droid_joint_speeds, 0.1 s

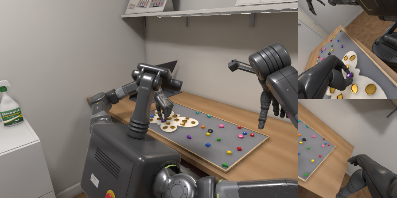R joints 151 60 -68 110 -80 112 -128, 435 -275 245, 0 0 -100, 100 0 0, 96, tips 15 -12 123, 21 106 124, 4 106 125, -13 107 122, -28 104 102. L joints 113 67 -71 100 125 -88 -53, 489 271 34, 1 0 -100, 4 100 0, 4, tips 15 -33 124, 16 -60 125, 7 -45 65, -10 -42 58, -22 -42 52. Torso joints 70. Base. Camera -215 -515 561, 58 73 -36, 77 -63 -6

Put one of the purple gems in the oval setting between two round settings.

[0.00, 0.00, 0.00, -0.01, 0.00, 0.00, 0.00, 0.00, 0.000, 0.000, 0.000, 0.000, 0.000, 0.000, 0.000, 0.000, 0.000, 0.000, 0.000, 0.000, 0.000, 0.000, 0.000, 0.04, -0.03, 0.02, -0.02, 0.01, -0.03, 0.04, 0.98, -0.019, 0.061, 0.018, -0.008, -0.049, 0.017, 0.000, 0.000, 0.000, 0.000, 0.000, 0.000, 0.000, 0.000, 0.000, -0.001, 0.000, 0.000, 0.00]
